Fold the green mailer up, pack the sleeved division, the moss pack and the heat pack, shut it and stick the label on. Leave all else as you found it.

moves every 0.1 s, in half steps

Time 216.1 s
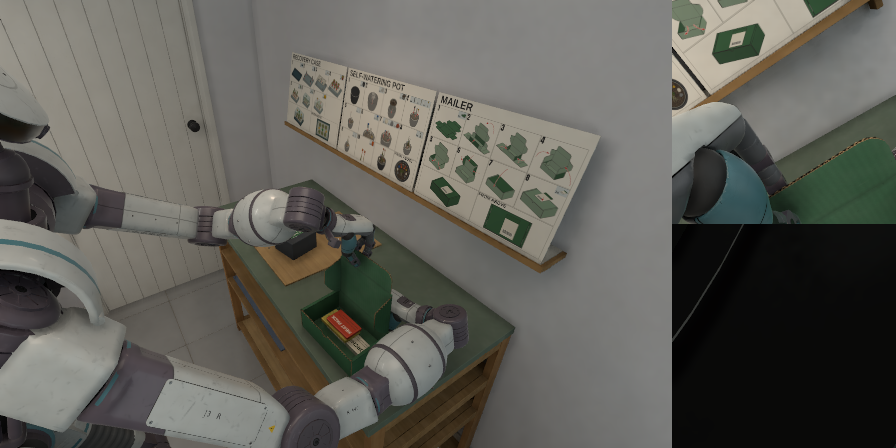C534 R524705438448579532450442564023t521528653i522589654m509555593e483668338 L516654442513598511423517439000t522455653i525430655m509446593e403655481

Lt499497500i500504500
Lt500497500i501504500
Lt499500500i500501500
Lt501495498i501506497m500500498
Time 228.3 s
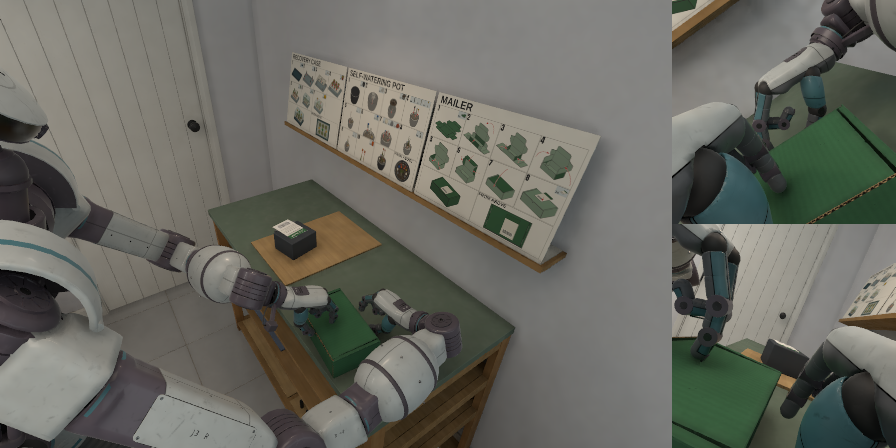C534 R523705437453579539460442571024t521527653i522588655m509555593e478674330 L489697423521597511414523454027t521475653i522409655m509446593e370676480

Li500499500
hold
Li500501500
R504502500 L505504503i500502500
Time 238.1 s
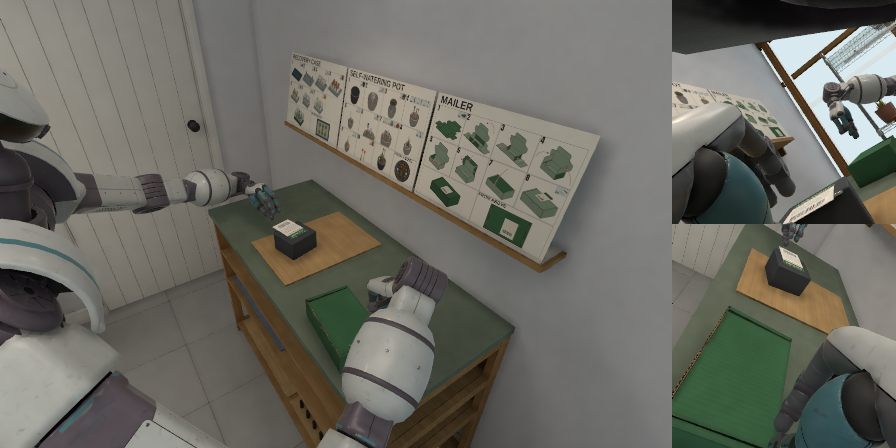C534 R528679411500600500470500595000t522546653i525570655m509555593e486663297 L436691559560557443459582539026t522466653i530419655m506419654e346644513

L519532479485500486500e577524476
L526520471491500492500e536522481
L531512467e503522485
L528508471e485522490
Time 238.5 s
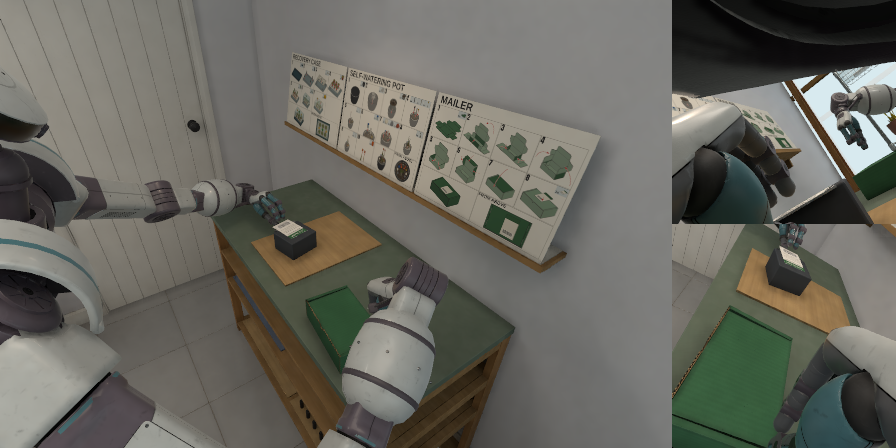C534 R528680411500600500470500595000t522546653i525570655m509555593e486663297 L442695553563550440463586534026t522466653i530419655m506419654e355648509

L524502477e483518494
L517500485
L512500489
hold
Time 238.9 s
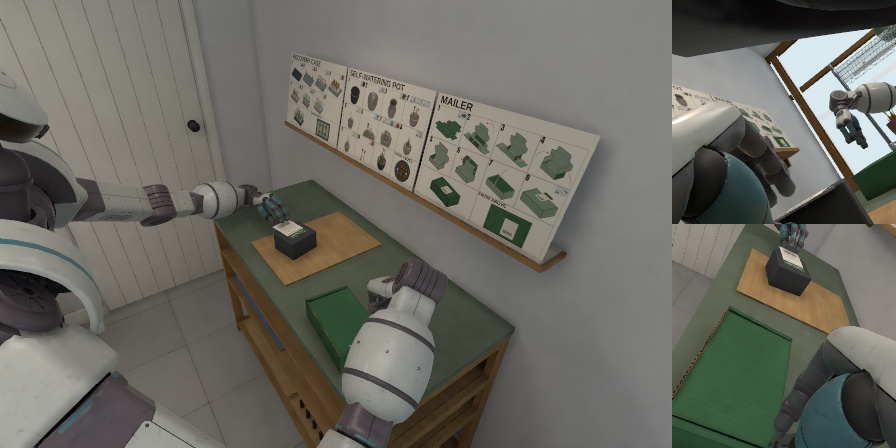C534 R528680411500600500470500595000t522546653i525570655m509555593e486663297 L445694550562550440463586535026t522466653i530419655m506419654e352651507

hold
hold
Lt500497500i500504500m500503500
Lt500495500i500506500m500504500
Li500506500m500504500
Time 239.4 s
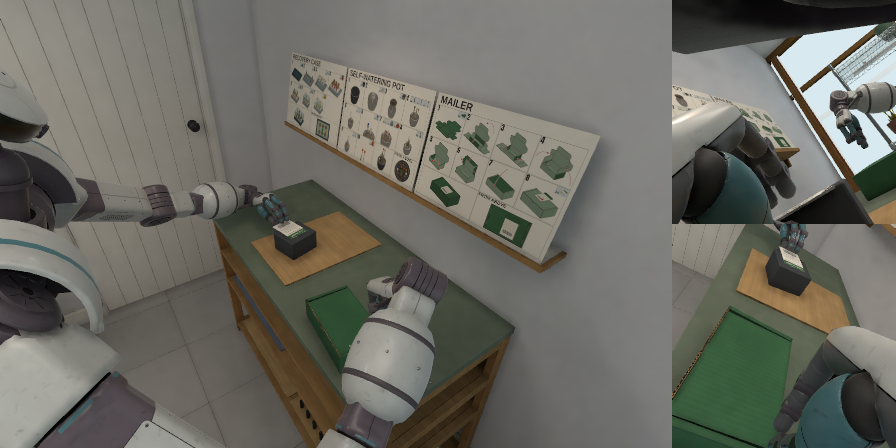C534 R528680411500600500470500595000t522546653i525570655m509555593e486663297 L445695550563550440463586534021t522463653i530422655m506421654e352651507

Lt500496500i500506500m500505500
Lt500496500i500506500m500504500
Lt500496500i500506500m500505500
Lt500496500i500506499m500505500
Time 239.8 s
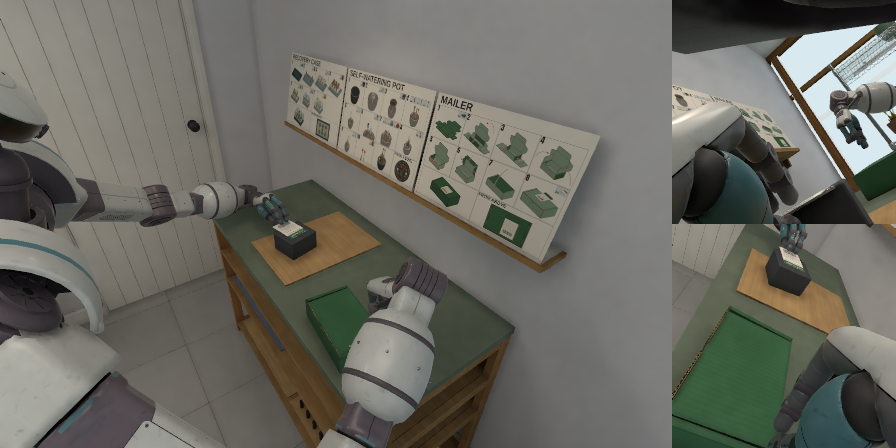C534 R528680411500600500470500595000t522546653i525570655m509555593e486663297 L445695550563550440463586534010t522458653i530429655m506427654e352651507

Lt500496500i500506499m500505500
Lt499496500i500505500m500505500
Lt499495500i500499500m500505500
Lt500494500i500499500m500504500
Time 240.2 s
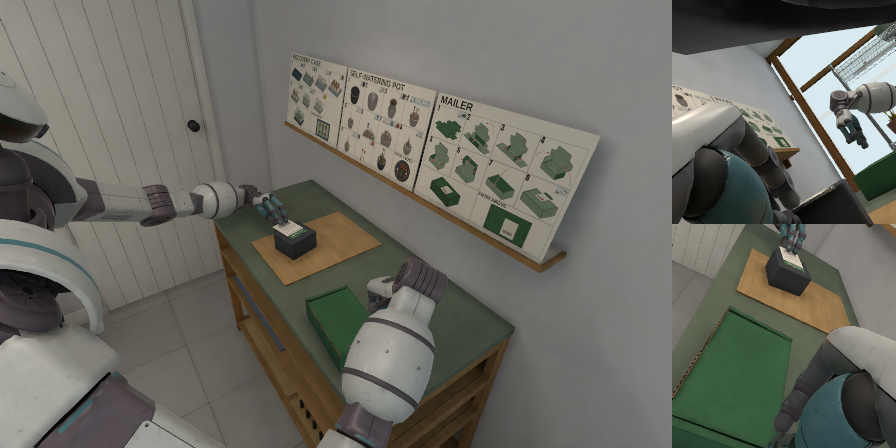C534 R528680411500600500470500595000t522546653i525570655m509555593e486663297 L445694550563550440463586534003t522456654i530433655m506433655e351651507

Lt500497499i500504499m500500499
Lt501494497i500507498m500501498
Lt501491497i500509497m500503498
Lt501490497
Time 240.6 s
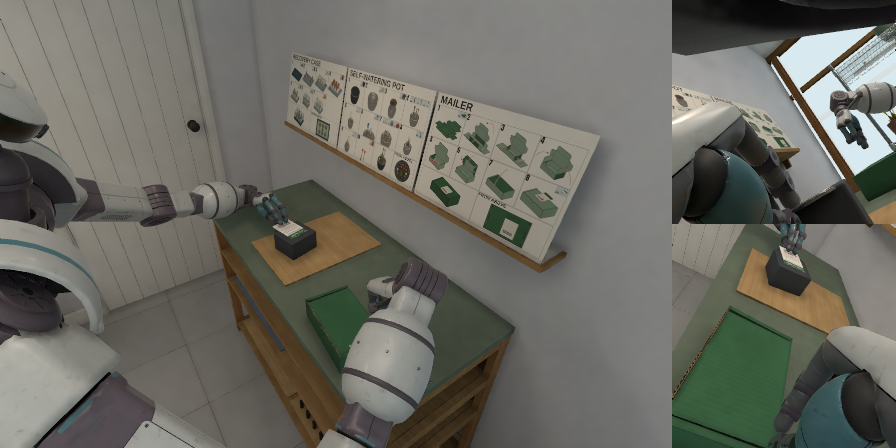C534 R528680411500600500470500595000t522546653i525570655m509555593e486663297 L445694550563550440463586534001t522455653i530434655m506433654e352651507

hold
hold
L494492506
L488478511
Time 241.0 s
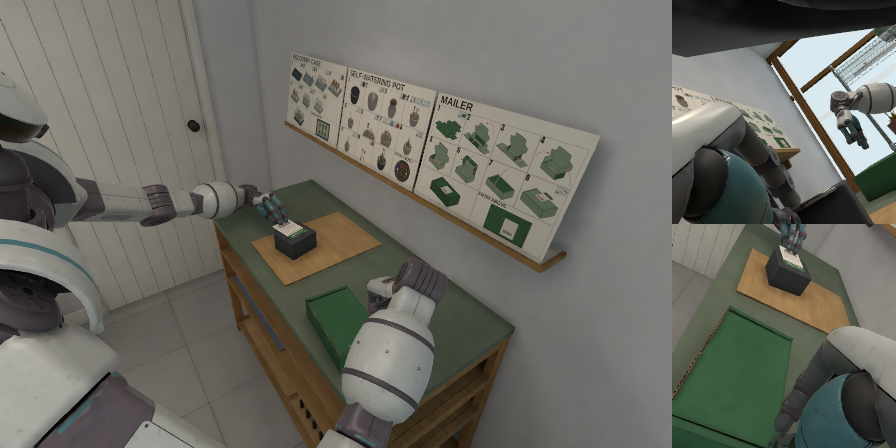C534 R528680411500600500470500595000t522546653i525570655m509555593e486663297 L445694550563550440463587534000t522453653i530434655m506433654e351651507

L479462518
L473452523t500494498i499508498
L475442520i499506498m500503499
L484440511501498498500e457500503
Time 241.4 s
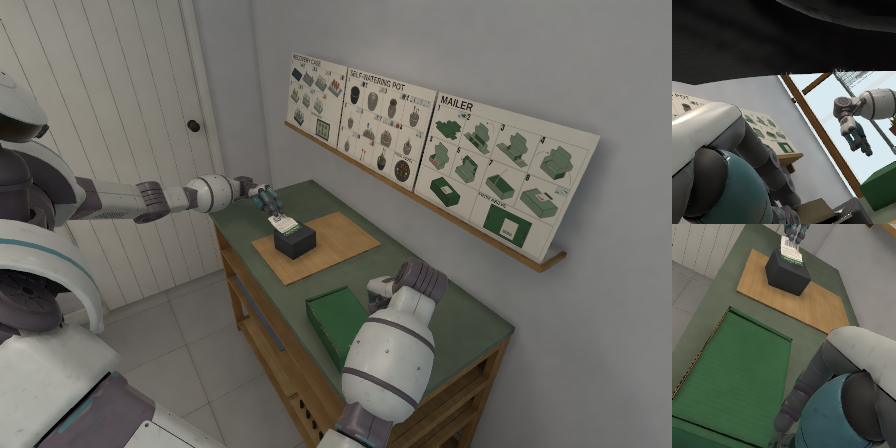C534 R528680411500600500470500595000t522546653i525570655m509555593e486663297 L440685554563551441463586535000t522452653i530437654m506434654e345649510

L498450484501492498500t501496499i500503499m500501499e433524486
L512468455498486499500e415550466
L527482425498480499500t501494498m500501499e400560452
L536492407498476499500t501493498i500505498m500502499e404568438
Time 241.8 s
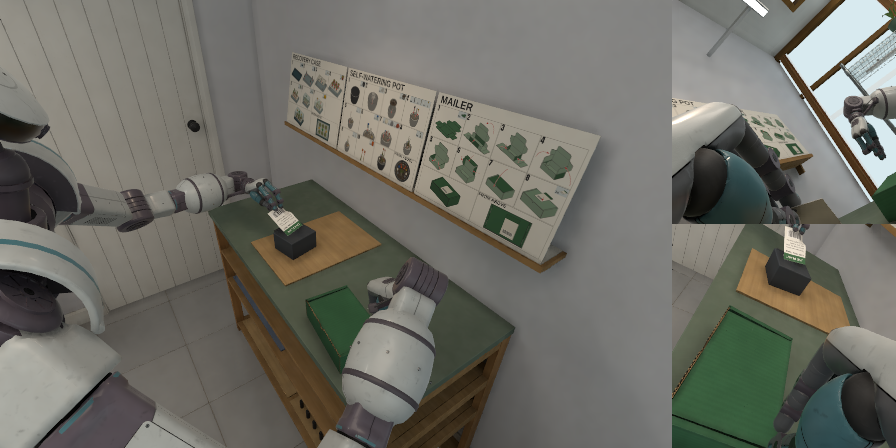C534 R528680411499600500470500595000t522546653i525570655m509555593e486663297 L443678547567551446460586532000t522452653i530437655m506434654e329657504

L541494396499472497500e414572426
L543498392498470496500t501492498m501503499e424570422
L545498389498470496500i499505498e432558428
L544500391498472496500e442548432
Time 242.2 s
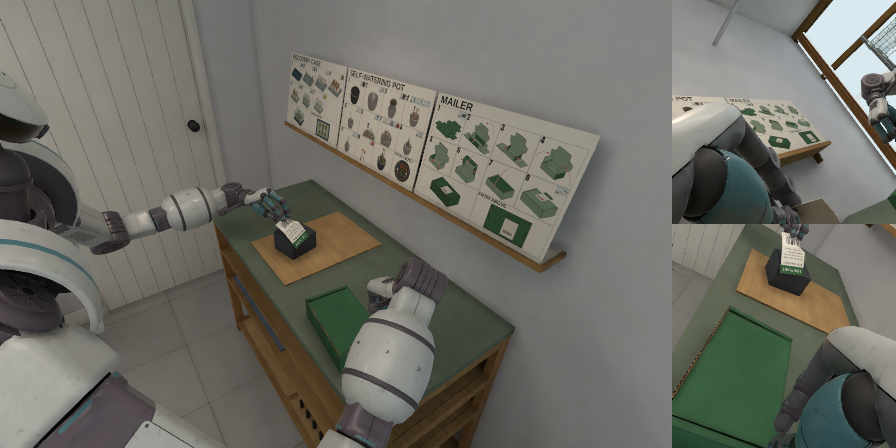C534 R528680411499600500470500595000t522546653i525570655m509555593e486663297 L452677526576551460454586524000t522452653i530437654m506434654e313669491

L546498392499472497500e452544434
L547500390499472497500e461542435
L547500390499470497500e466540438
L547500390499470497500e475536443
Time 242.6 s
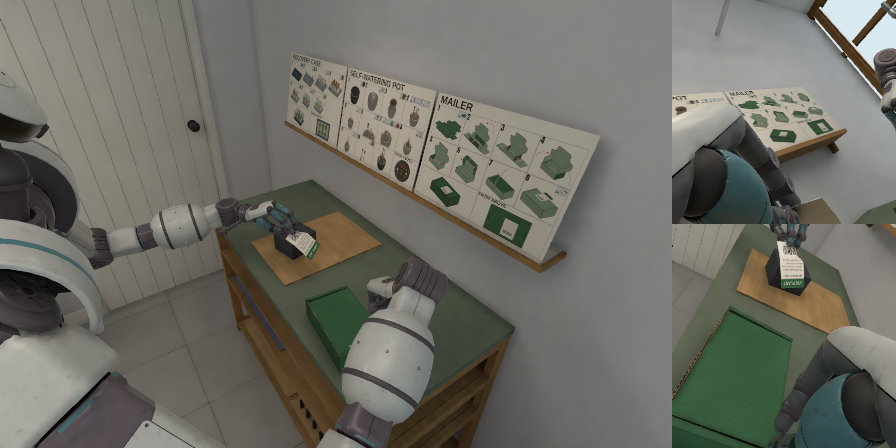C534 R528680411500600500470500595000t522546653i525570655m509555593e486663297 L462676506583551476451586514000t522452653i530437654m506434654e304676479

L547500390499472497500e482530450
L548498388499472497500
L548498388501472498500
L548500388500472500500
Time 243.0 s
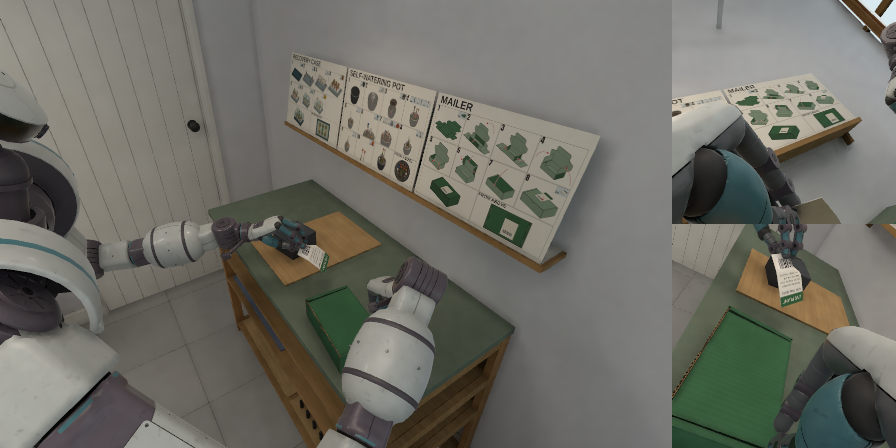C534 R528680411500600500470500595000t522546653i525570655m509555593e486663297 L472676485586551492450586504000t522452653i530437654m506434654e302680472

L547498390501472498500e521484535
L546498392501472498500e542486539
L546500392500472500500e561508516
R500500500 L549500391500472500500e573542471
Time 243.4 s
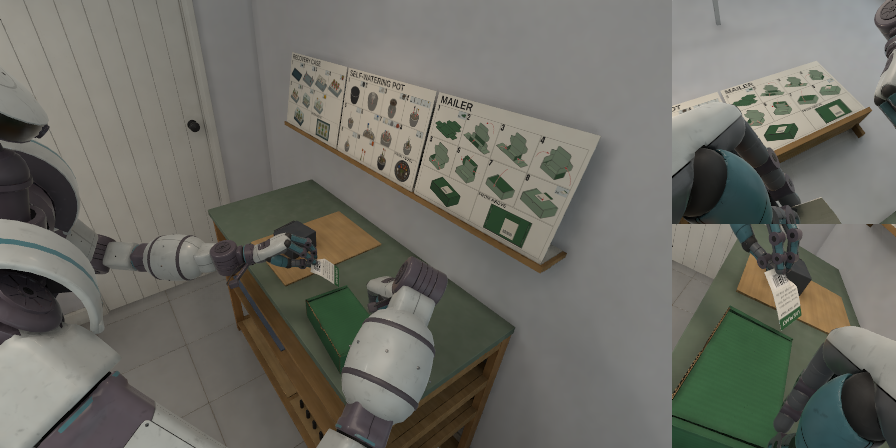C534 R528680411500600500470500595000t522546653i525570655m509555593e486663297 L482675464586550510450587495000t522452653i530437654m506434654e309678478

L548502388500472500500e579566429
L548500388500472500500e583576401
L549496391500472500500e586574384
L549498394500474500500e585568372
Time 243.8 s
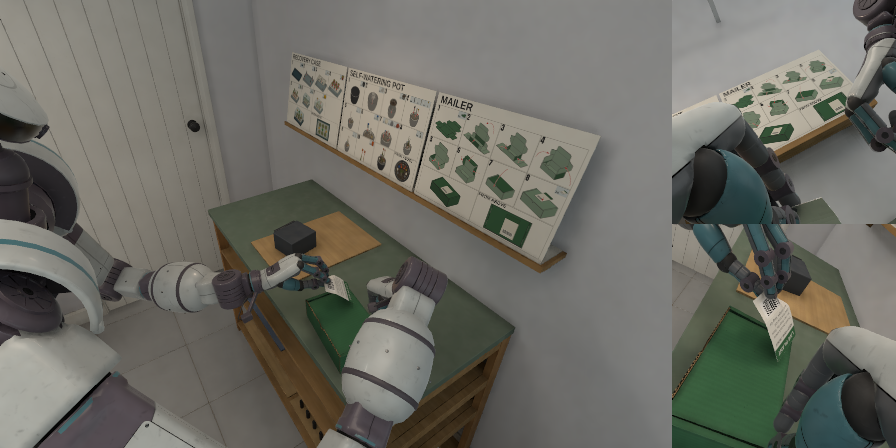C534 R528680411500600500470500595000t522546653i525570655m509555593e486663297 L491675442583550526453587485000t522452653i530437654m506434654e326693460

L546504403500476500500t501494498i500504498
L539512418500480500500t501495498m500502499
L522528443500486500500i500504499
L510542466500492500500
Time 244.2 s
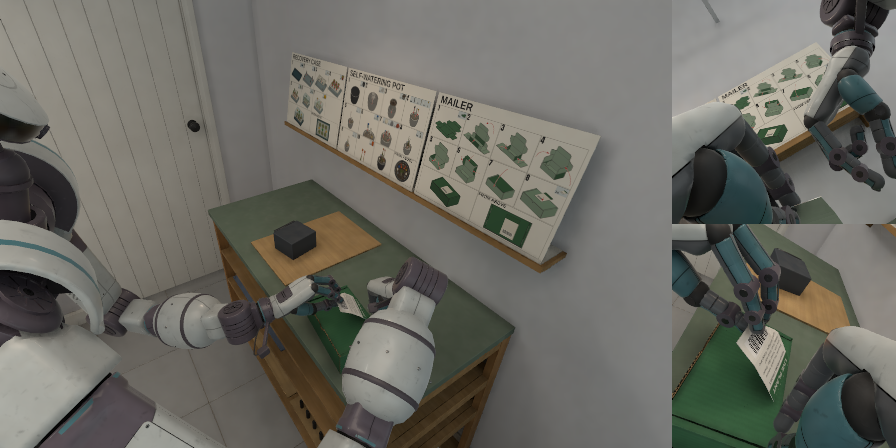C534 R528680411500600500470500595000t522546653i525570655m509555593e486663297 L499678426578550538455587478000t522452653i530436654m506434654e338701438

L497550486
L491550492
L487546494
L489536495
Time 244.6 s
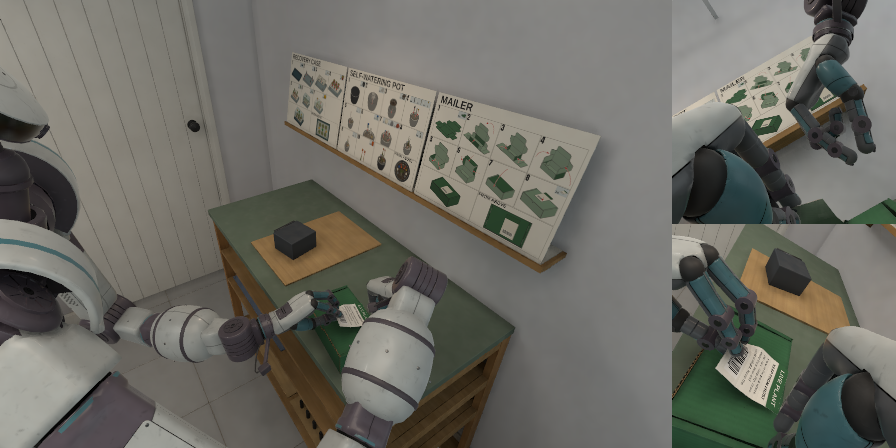C534 R528680411500600500470500595000t522546653i525570655m509555593e486663297 L498688424577550539456587477000t522453653i530437655m506434654e335702434

L492526497
L495518497
L497508498
L498504499
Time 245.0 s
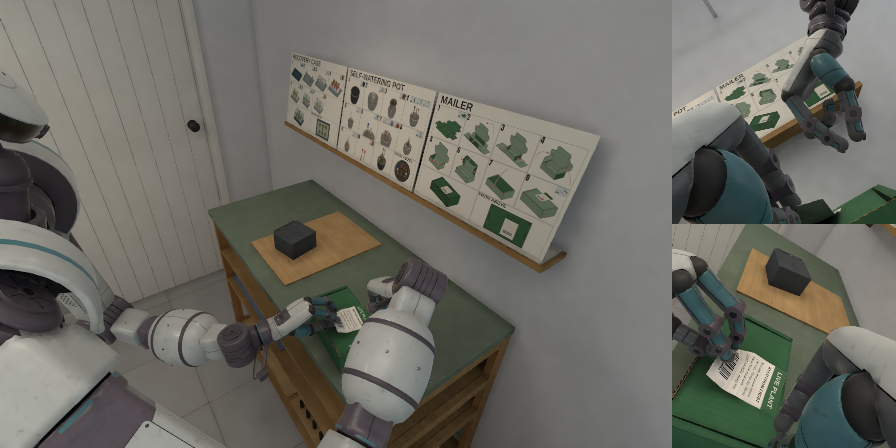C534 R528680411500600500470500595000t522546653i525570655m509555593e486663297 L496692423578550539456587477000t522453653i530437655m506434654e334702434

hold
hold
L502500501500496500500
L504500500500492500500
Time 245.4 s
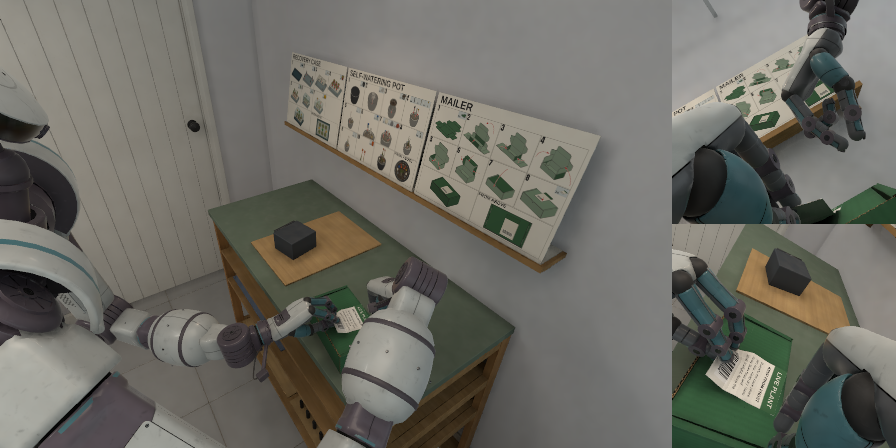C534 R528680411500600500470500595000t522546653i525570655m509555593e486663297 L496692423577550539456587477000t522453653i530437655m506434654e334702433

hold
L503500499502496501500
hold
L500500500500498500500
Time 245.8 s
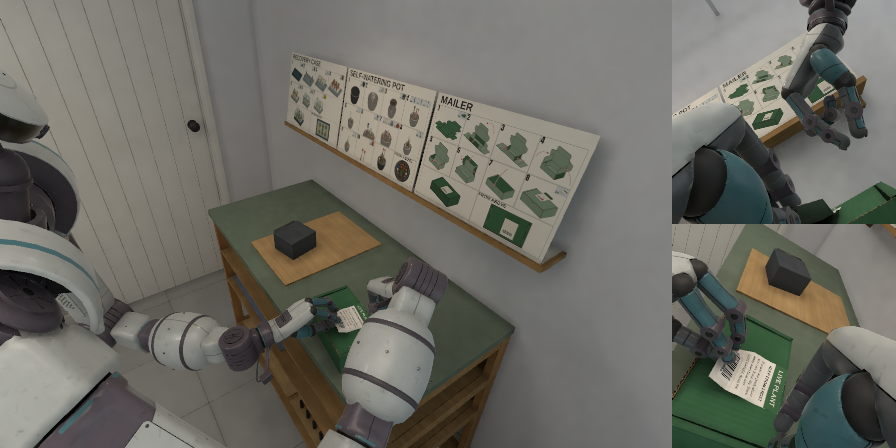C534 R528680411500600500470500595000t522546653i525570655m509555593e486663297 L497692423576550542456587476000t522453653i530437655m506434654e335703431

hold
L500500500
R497502505
R481506537
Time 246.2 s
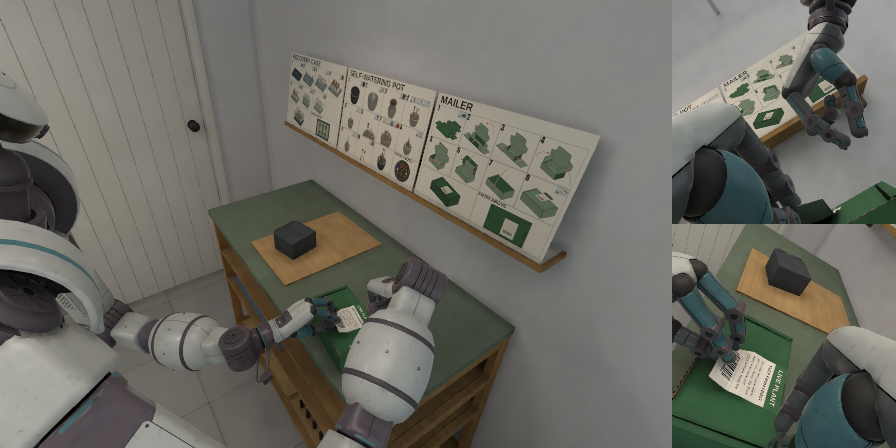C534 R528680411500600500470500596000t522546653i525570655m509555593e486663297 L497692423575550543456587476000t522453653i530437655m506434654e335703431

R462512573
R454520590500502500500
R456528583
R465538561
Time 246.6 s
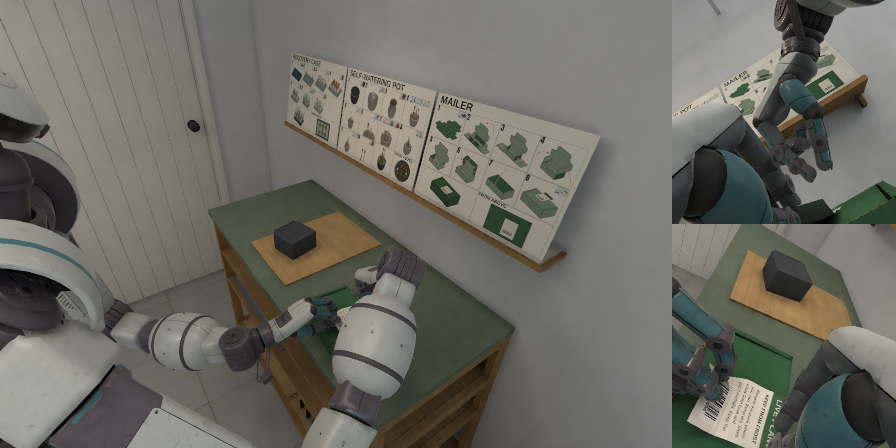C534 R520684427499600499471500596000t522546653i525570655m509555593e485667308 L497692424575550543456587475000t522453653i530437655m506434654e335703430

R478542538
R489544517
R497540505
R500530500501500498500
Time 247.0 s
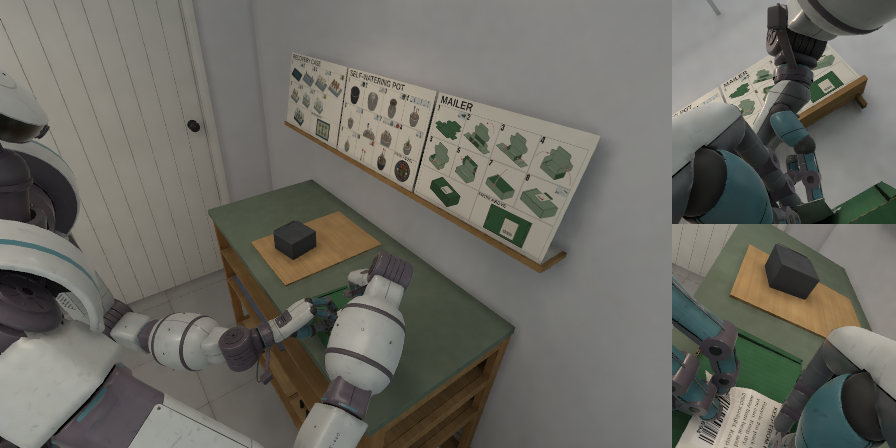C534 R517692432499600500471500596000t522546653i525570655m509555593e482670311 L497692423575550543456587476000t522453653i530437655m506434654e335703430

R498520499
R498514499 L500500500
hold
R501512498i499503501
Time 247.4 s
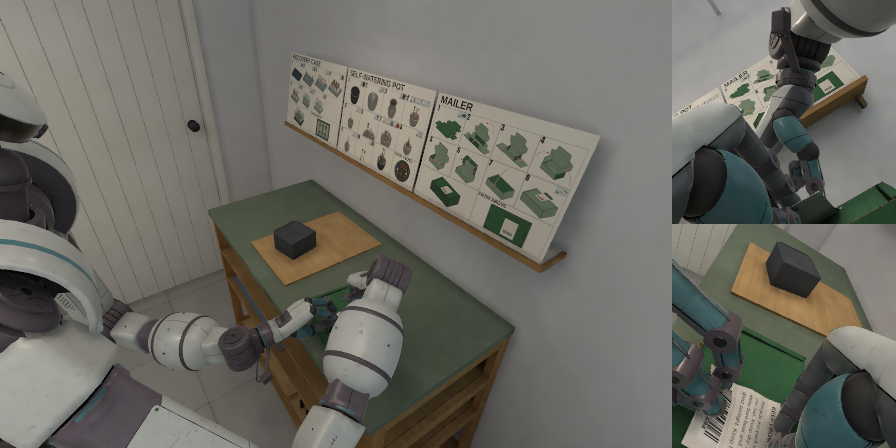C534 R517693432500600501471499596000t522546653i525569654m509555593e482670311 L497692423575550542456587475000t522453653i530436655m506435653e335703430

hold
Lt500495499i500504499
R501514498i499504501 L502498501t500498500i500501500
R501518498 L502494501t500501500i500500499m500499500
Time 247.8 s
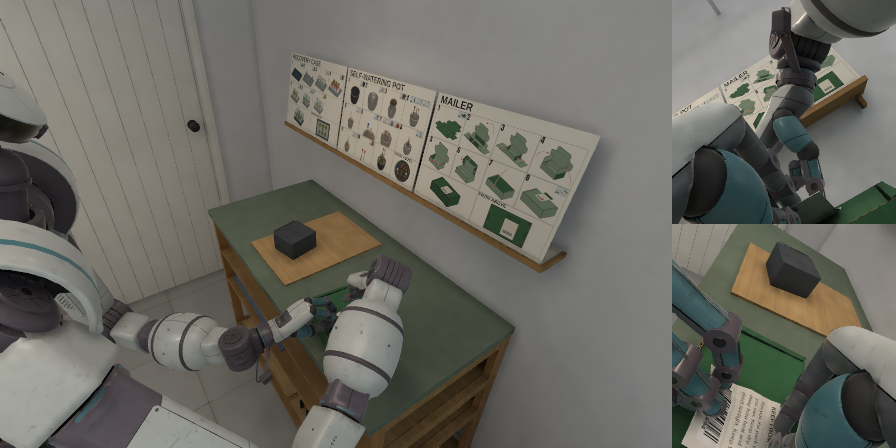C534 R517693432500600501471499596000t522546653i525569654m509555593e482670311 L497692423575550542456587476000t522453653i530436655m506435653e335703430

L502494501i500499500
Ri499505502 L502494501t500501500i500499500m500498500
Rt499500501 L502494501t500501499i500498500m500498500
Ri499506502 L500494500t500503500i500497500m500496500
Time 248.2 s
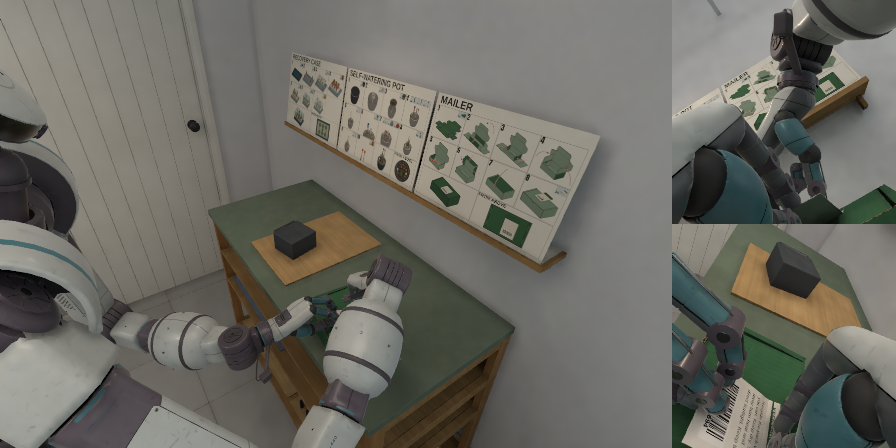C534 R517693432500600501471499596000t522546653i525568655m509555593e482670311 L497691423575550542456587475001t522455653i530435655m506434653e335703430

L495494497t500507500i500491500m500492501
L490494494t500510499i500487500m500490501
Rt499499500i498507502 L482494491t499509499i500490500
L475494487
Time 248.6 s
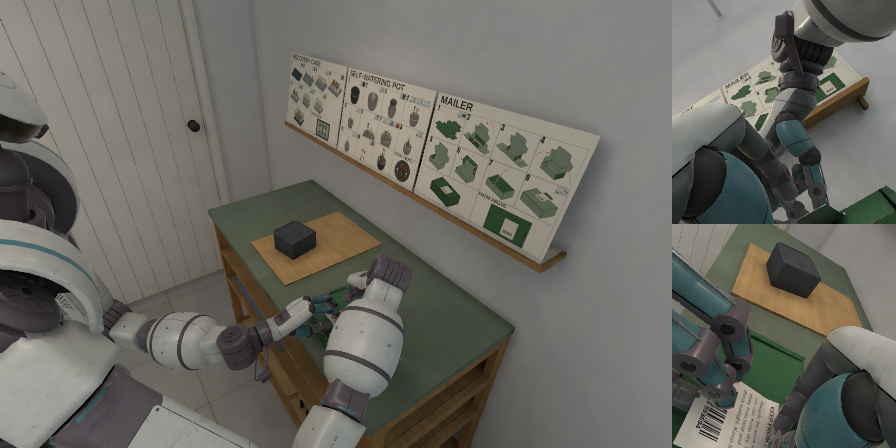C534 R517693432500600500471499596000t522546654i525569655m509555593e482670311 L496690423575550543457587476023t522467653i530423655m506424654e334703430

Rt499499499i499508501 L470494483m500498500
Rt498499499 L469496482499500502500
Ri498510501 L466498483496502507500t499499499
Ri498509502 L465502492494502513500t500496500
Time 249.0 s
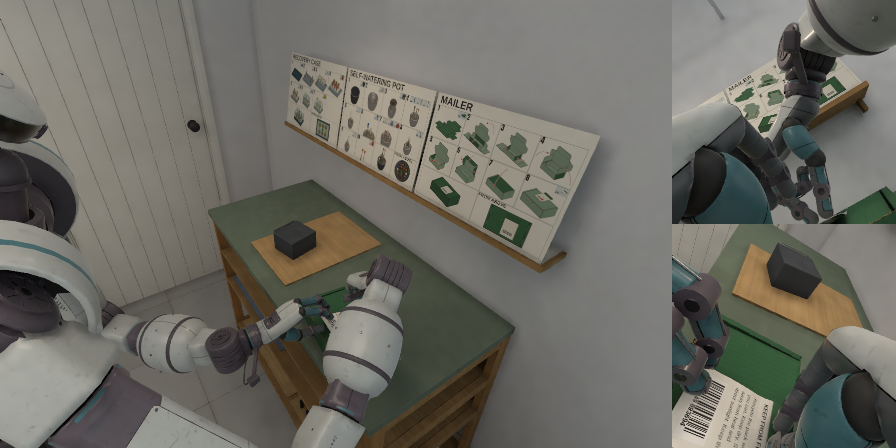C534 R516693432499600501471499596000t522547653i525569654m509555593e482670311 L489689420575551542455586475026t521468653i530422655m506422654e329703429

Rt499501500i500502501 L463508502490502520500t500495501
Rt500505499i501496499m500500497 L457514503485502526500t500495501
Rt500509497i501492497m500499496 L455516504485504531500
Rt500510497i501491497 L457524503484506532500
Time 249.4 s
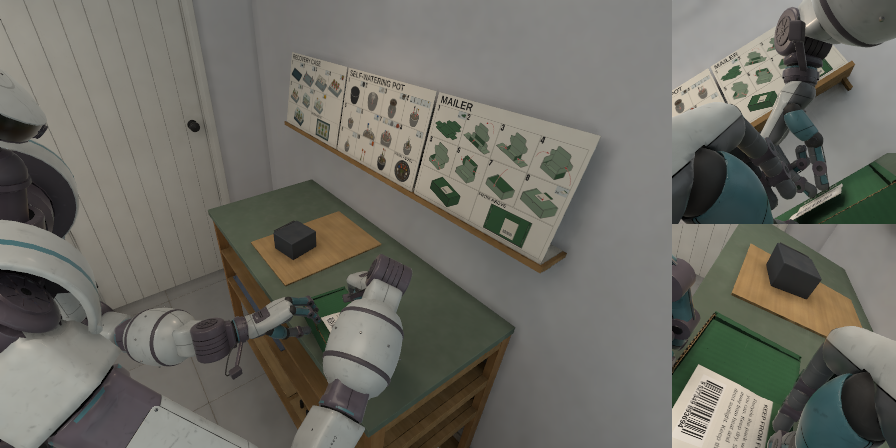C534 R516694432500600501471499596000t522550652i525568654m509555590e482671311 L480692419566566535442575469021t521463654i530422655m506422654e322702430

Rt500506498i501493498m500500496 L469536504487504525500
Rm500500496 L482550503491502518500
Rm500500496 L498556503
Ri500495499m500500496 L512552508
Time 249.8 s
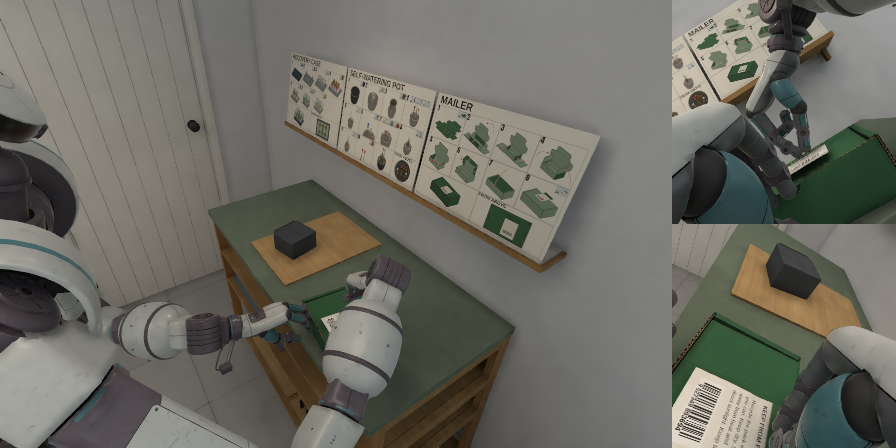C534 R516694432500600501471499596000t522551652i525567653m509554586e481671311 L475700420558576529432565466021t521462654i530422655m506422654e318701433

Rt500504499i500496499m500500496 L523538512
Rt500503499m500500496 L527522513
Rt499495501i499504501m500500510 L524508511
Ri499505502 L519510507m499497502
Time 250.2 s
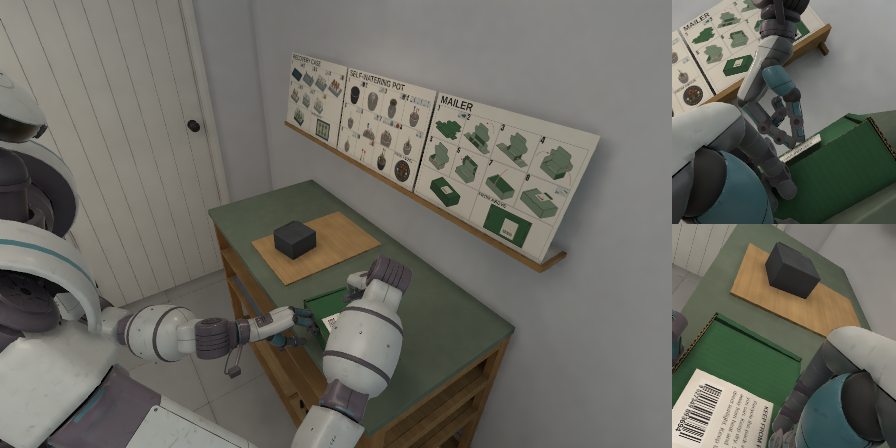C534 R517694432500600501471499596000t521549652i525566654m509554584e482670311 L479706422558576530432565466019t521462654i530422655m506425652e321701433

Rt500496501i499506502 L515508507m499496503
Rt500497501i499506502 Lm499493504
Rt500498501i499506501 Lm500491504
Ri499507502 Lm500490504
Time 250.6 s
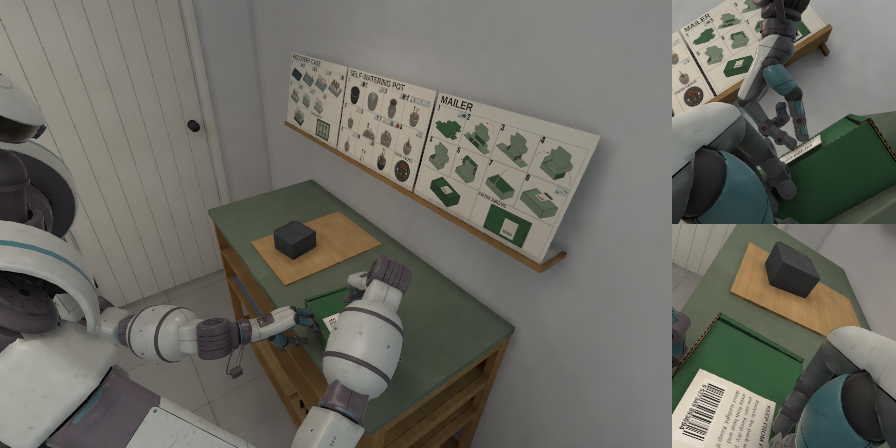C534 R517693432500600501471499596000t521546653i525568654m509554593e482670311 L479706422558575530433566466018t521462654i530422655m505427653e321701433

Ri499507502 Lm500490503
Rt501497501i499507502 Lm500491502
R492518495i499508502 Lm500491502
R476518489499502502500 Lm500491503
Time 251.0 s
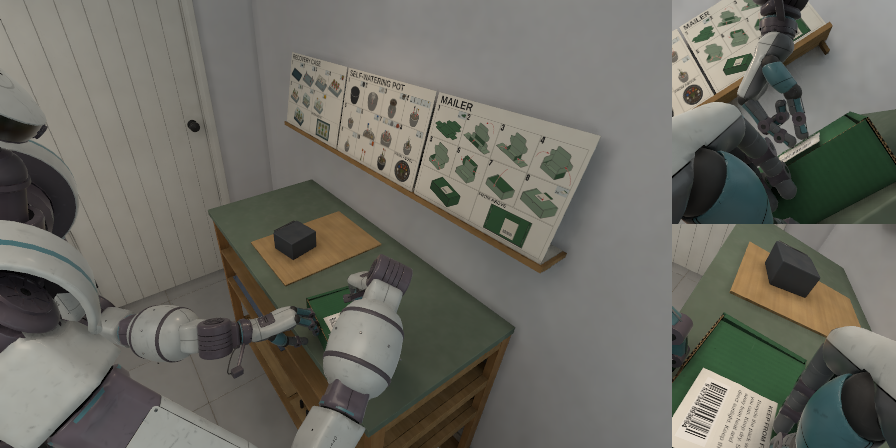C534 R517693432500600501471499596000t520546653i525569654m509554593e482670310 L479706422558576530433565465019t521462654i530422655m506424654e321701433

R463518483t502497501i499508502 Lm501490503
R458518480499504502500i499508502
R456518479i499508502
R456520479497504501500 Lm500490503
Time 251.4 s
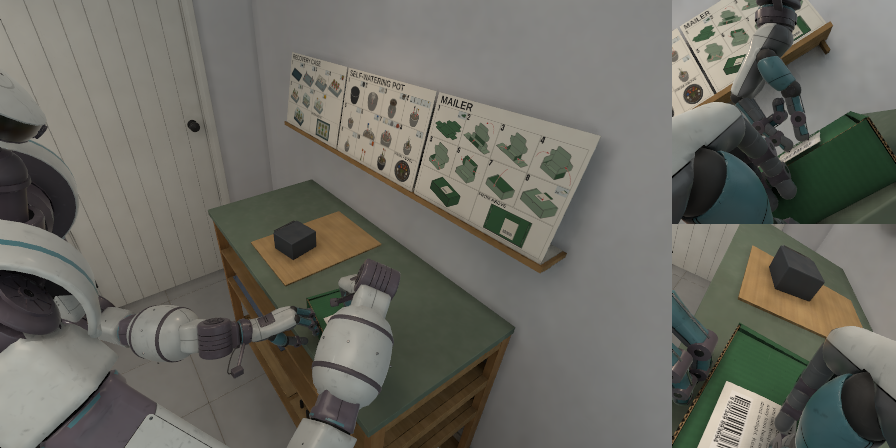C534 R510693428501600502474499597000t521545653i524573656m509554593e478673305 L479706422558576530433565465020t521462654i530422655m506423654e321701433

R456520479
R459518478496502502500t500501500 Lm500489502
R459518478498502503500t499502500i500501501
R463518481496504502500i500499500
